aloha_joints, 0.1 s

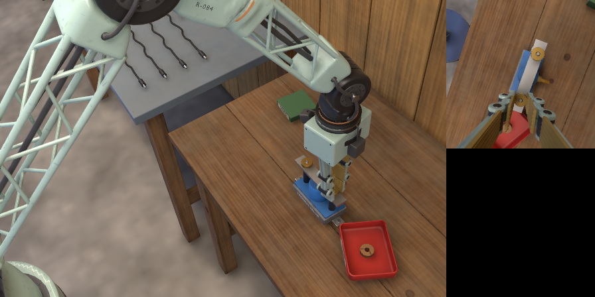R joints 8 40 104 0 37 70, 791 -102 121, 0 0 -100, 98 21 0, 24. Torso joints 161. Camera 313 -652 1140, 24 60 -76, 86 -50 -12
[0.134, 0.695, 1.807, 0.002, 0.639, 1.221, 0.14, 0.161]

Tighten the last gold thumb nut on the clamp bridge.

[0.136, 0.695, 1.806, 0.002, 0.639, 1.586, 0.08, 0.161]
